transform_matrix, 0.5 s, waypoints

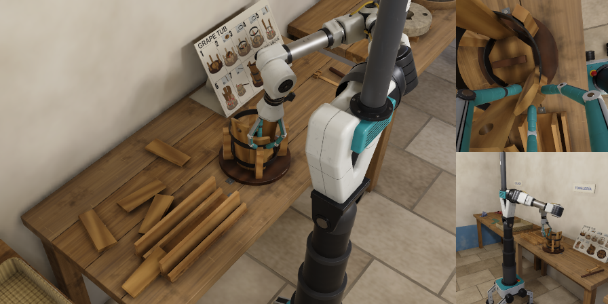R 378 -190 164, 17 0 -98, -74 66 -13, 35, tips 0 -26 199, 20 12 199, -19 11 199. Base. Camera -389 896 1459, 45 -54 -71, -77 -64 0
matrix: -0.652 -0.738 0.174 0.378 -0.750 0.661 -0.003 -0.190 -0.113 -0.133 -0.985 0.164; gripper: 0.035; thumb: 0.000 -0.026 0.199; index: 0.020 0.012 0.199; middle: -0.019 0.011 0.199
base: 0.000 0.000 0.000

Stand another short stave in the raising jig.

matrix: -0.653 -0.738 0.169 0.374 -0.750 0.662 -0.007 -0.190 -0.107 -0.131 -0.986 0.263; gripper: 0.034; thumb: 0.000 -0.024 0.199
